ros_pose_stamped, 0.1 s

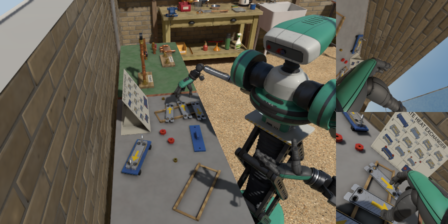R 83 -611 126, 2 1 -100, 90 -43 1, 66, tips 15 6 124, 24 87 126, 7 87 126, -10 40 66, -22 39 60. L 393 210 448, 8 -64 77, -62 57 54, 96, tips 15 12 123, 21 -106 124, 4 -106 125, -13 -107 122, -28 -104 102. Base. Camera 1022 481 1028, -48 -66 -58, -80 60 -2
right_pose: {position: {x: 0.0834, y: -0.6110, z: 0.1256}, orientation: {x: -0.845, y: -0.534, z: -0.013, w: 0.000}}
right_gripper: {position: 0.0658}
right_thumb: {thumb_x: 0.0151, thumb_y: 0.0061, thumb_z: 0.1243}
right_index: {index_x: 0.0236, index_y: 0.0869, index_z: 0.1256}
right_middle: {middle_x: 0.0067, middle_y: 0.0869, middle_z: 0.1256}
right_ring: {ring_x: -0.0101, ring_y: 0.0399, ring_z: 0.0661}
right_little: {little_x: -0.0216, little_y: 0.0395, little_z: 0.0595}
left_pose: {position: {x: 0.3934, y: 0.2099, z: 0.4483}, orientation: {x: 0.333, y: -0.074, z: 0.322, w: 0.883}}
left_gripper: {position: 0.0960}
left_thumb: {thumb_x: 0.0150, thumb_y: 0.0120, thumb_z: 0.1231}
left_index: {index_x: 0.0211, index_y: -0.1057, index_z: 0.1242}
left_middle: {middle_x: 0.0040, middle_y: -0.1062, middle_z: 0.1253}
left_ring: {ring_x: -0.0126, ring_y: -0.1069, ring_z: 0.1215}
left_little: {little_x: -0.0281, little_y: -0.1044, little_z: 0.1022}
base: {forward: 0.0000, left: 0.0000, turn_left: 0.000}

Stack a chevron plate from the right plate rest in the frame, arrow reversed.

right_pose: {position: {x: 0.0765, y: -0.6130, z: 0.0994}, orientation: {x: -0.844, y: -0.536, z: -0.007, w: -0.006}}
right_gripper: {position: 0.0660}
right_thumb: {thumb_x: 0.0147, thumb_y: 0.0062, thumb_z: 0.1243}
right_index: {index_x: 0.0236, index_y: 0.0867, index_z: 0.1256}
right_ring: {ring_x: -0.0101, ring_y: 0.0400, ring_z: 0.0663}
right_little: {little_x: -0.0214, little_y: 0.0395, little_z: 0.0595}
left_pose: {position: {x: 0.3941, y: 0.2096, z: 0.4482}, orientation: {x: 0.334, y: -0.074, z: 0.322, w: 0.883}}
base: {forward: -0.0001, left: -0.0001, turn_left: 0.000}
